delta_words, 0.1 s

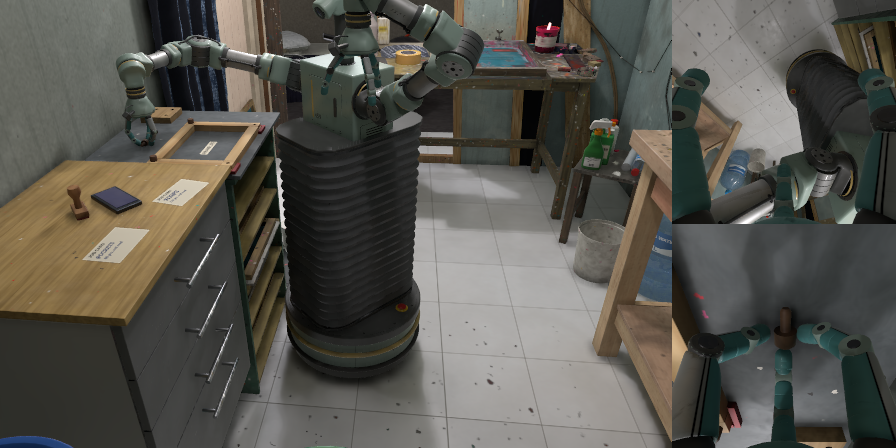R -648 663 1701, 0 100 0, -80 0 59, 23, tips 0 -24 146, 20 12 147, -11 6 142. L 45 389 1295, 0 100 0, -99 0 16, 142, tips 0 82 147, 71 -41 147, -71 -41 147. Base. Camera 1599, -1 51 86, 100 2 0

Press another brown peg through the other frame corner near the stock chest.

R up 2 tipaway 0 open 7t500498500i503502500m493504502 L right 0 B500500500
